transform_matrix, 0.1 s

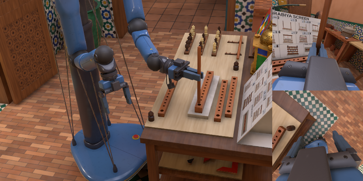R 417 -358 967, 27 -11 -96, -39 -92 0, 94. L 668 -124 1053, 100 -7 0, -7 -100 0, 13. Base. Camera 1274 -1318 1890, -51 65 -55, 82 57 -8
right matrix: 0.879 -0.394 0.270 0.417 -0.377 -0.919 -0.114 -0.358 0.293 -0.002 -0.956 0.967; gripper: 0.094
left matrix: -0.003 -0.074 0.997 0.668 -0.001 -0.997 -0.074 -0.124 1.000 -0.001 0.003 1.053; gripper: 0.013
base: 0.000 0.000 0.000

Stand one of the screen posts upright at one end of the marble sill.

right matrix: 0.879 -0.394 0.270 0.417 -0.377 -0.919 -0.114 -0.358 0.293 -0.002 -0.956 0.968
left matrix: -0.002 -0.073 0.997 0.669 -0.001 -0.997 -0.073 -0.123 1.000 -0.001 0.002 1.046; gripper: 0.000
